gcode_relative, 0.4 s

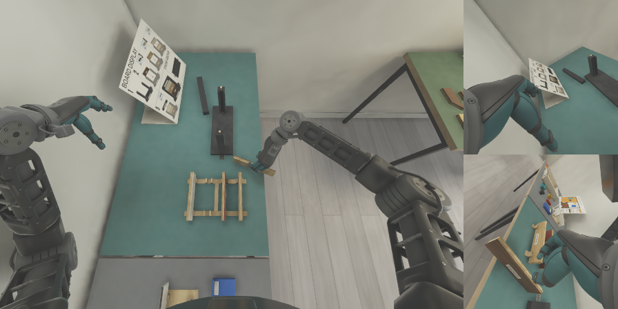R 459 -108 107, 14 42 -90, -95 31 -1, 30, tips 15 25 124, 21 69 125, 4 70 125, -12 71 121. L 471 357 369, 6 -5 -100, -99 -9 -5, 96, tips 15 12 123, 21 -106 124, 4 -106 125, -13 -107 122. Base. Camera 217 0 790, 37 0 -93, 0 -100 0

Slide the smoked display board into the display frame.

T1 G91 G1 X1.6 Y2.1 Z-57.0 A0.0 B0.0 C0.5 S28.3
T1 M100 (thumb) 0.1 -6.3 1.4
T1 M100 (index) 0.0 2.1 0.5
T1 M100 (middle) 0.0 0.7 1.2
